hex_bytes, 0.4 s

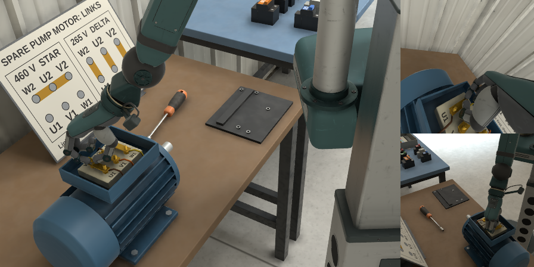R -255 665 724, -6 99 -11, -99 -5 9, 0, tips 17 36 106, 20 57 108, 7 44 71. Base. Camera 868, -4 64 77, 100 6 0

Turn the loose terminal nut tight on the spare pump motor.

800800800800800800F527FF79E8107E5878816800800800800800800
